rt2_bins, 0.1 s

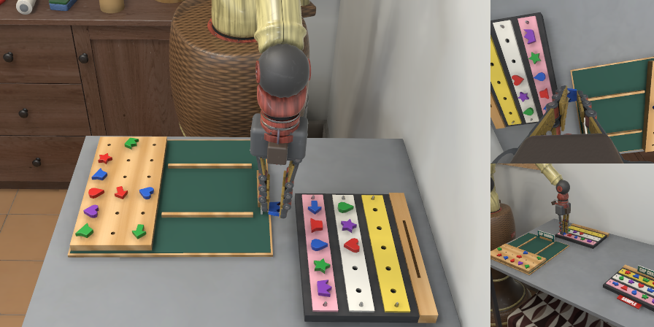R 642 -165 97, -1 0 -100, -45 -89 1, 20. Base. Camera 1393 -511 871, -72 28 -64, 35 94 1

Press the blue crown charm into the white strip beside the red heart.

0 143 139 128 128 128 130 228 128 128 128
